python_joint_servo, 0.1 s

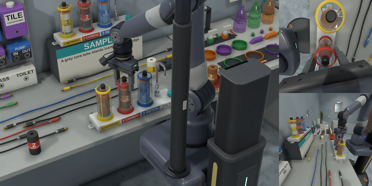R joints -24 11 112 0 57 94, 337 125 946, 0 0 -100, 93 36 0, 56. Torso joints 461. Base. Camera -965 821 1949, 70 -41 -58, -52 -86 -2
arm.servo_j([-0.426, 0.191, 1.959, -0.005, 0.994, 1.635])
arm.gripper.move(0.056)
torso.move(0.461)
base.move(0.000, 0.000, 0.000)

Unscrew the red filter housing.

arm.servo_j([-0.428, 0.191, 1.957, -0.006, 0.996, 1.506])
arm.gripper.move(0.047)
